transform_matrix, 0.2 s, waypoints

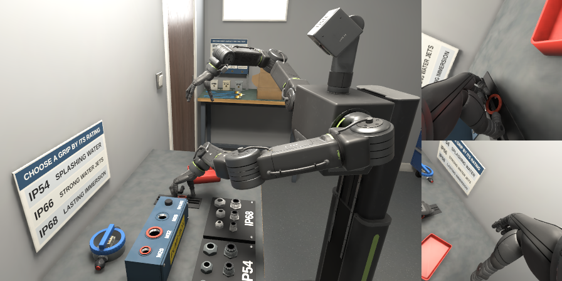R 447 -352 314, 0 0 -100, 100 0 0, 81, tips 13 -10 103, 18 89 104, 3 90 105, -11 90 102, -24 88 86. L 534 -105 -3, 8 29 -95, -97 26 0, 23, tips 13 -15 90, 13 -64 91, 5 -37 62, -8 -34 54, -18 -33 49. Base. Camera 522 782 590, -10 -92 -38, -99 10 1
right matrix: 0.000 1.000 -0.002 0.447 1.000 0.000 0.002 -0.352 0.002 -0.002 -1.000 0.314; gripper: 0.081; thumb: 0.013 -0.010 0.103; index: 0.018 0.089 0.104; middle: 0.003 0.090 0.105; ring: -0.011 0.090 0.102; little: -0.024 0.088 0.086
left matrix: -0.245 -0.966 0.078 0.534 -0.922 0.257 0.288 -0.105 -0.299 -0.001 -0.954 -0.003; gripper: 0.023; thumb: 0.013 -0.015 0.090; index: 0.013 -0.064 0.091; middle: 0.005 -0.037 0.062; ring: -0.008 -0.034 0.054; little: -0.018 -0.033 0.049
base: 0.000 0.000 0.000

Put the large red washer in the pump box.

right matrix: 0.000 1.000 -0.004 0.447 1.000 0.000 0.002 -0.353 0.002 -0.004 -1.000 0.314
left matrix: -0.245 -0.967 0.076 0.534 -0.922 0.256 0.289 -0.105 -0.299 0.001 -0.954 -0.006; gripper: 0.024; thumb: 0.014 -0.014 0.090; index: 0.013 -0.065 0.091; ring: -0.009 -0.034 0.055
